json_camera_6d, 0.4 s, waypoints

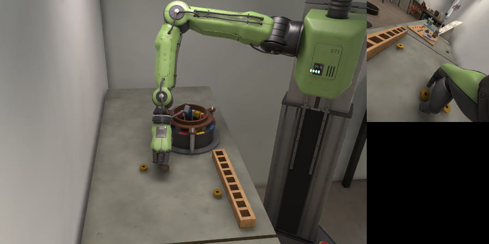R -60 143 1146, -2 86 50, -4 50 -86, 28, tips 15 17 124, 15 76 125, 6 43 74, -10 40 66. Base. Camera 725, 2 -86 -50
{"arm": {"position": [-0.060, 0.143, 1.146], "rotation": [0.999, 0.034, -0.024, -0.038, 0.504, -0.863], "gripper": 0.028, "thumb": [0.015, 0.017, 0.124], "index": [0.015, 0.076, 0.125], "middle": [0.006, 0.043, 0.074], "ring": [-0.010, 0.040, 0.066]}, "base": [0.000, 0.000, 0.000]}

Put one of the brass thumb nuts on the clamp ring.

{"arm": {"position": [-0.060, 0.150, 1.149], "rotation": [0.999, 0.035, -0.024, -0.038, 0.505, -0.862], "gripper": 0.028, "thumb": [0.015, 0.017, 0.125], "index": [0.016, 0.077, 0.126], "middle": [0.006, 0.043, 0.074], "ring": [-0.010, 0.040, 0.067]}, "base": [0.000, 0.000, 0.000]}
